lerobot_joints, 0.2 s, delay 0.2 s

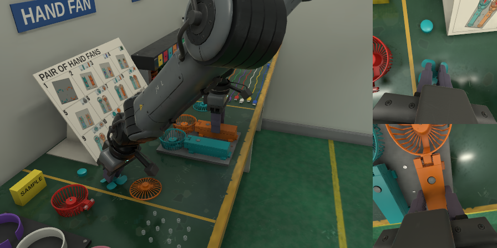R joints -23 14 -51 88 21 -62 34, 111 -61 47, 0 0 -100, -1 -100 0, 40. L joints -13 28 -35 76 -1 -22 28, 328 236 23, 48 -15 -87, -30 -95 0, 15. Torso joints 718. Base. Camera -68 736 524, 29 -81 -50, -94 -33 -2
{"right_j1.pos": -23.1, "right_j2.pos": 13.7, "right_j3.pos": -51.3, "right_j4.pos": 88.3, "right_j5.pos": 21.2, "right_j6.pos": -61.6, "right_j7.pos": 33.8, "right_grip.pos": 43, "left_j1.pos": -12.7, "left_j2.pos": 27.8, "left_j3.pos": -34.7, "left_j4.pos": 76.3, "left_j5.pos": -1.3, "left_j6.pos": -22.0, "left_j7.pos": 27.9, "left_grip.pos": 16, "t1.pos": 718.2, "forward.pos": 0.0, "left.pos": 0.0, "turn_left.pos": 0.0}

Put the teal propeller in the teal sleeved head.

{"right_j1.pos": -22.8, "right_j2.pos": 12.5, "right_j3.pos": -50.2, "right_j4.pos": 85.0, "right_j5.pos": 19.7, "right_j6.pos": -59.2, "right_j7.pos": 34.2, "right_grip.pos": 33, "left_j1.pos": -12.9, "left_j2.pos": 28.0, "left_j3.pos": -34.6, "left_j4.pos": 76.7, "left_j5.pos": -1.4, "left_j6.pos": -22.1, "left_j7.pos": 28.0, "left_grip.pos": 7, "t1.pos": 717.1, "forward.pos": -0.1, "left.pos": 0.1, "turn_left.pos": 0.0}
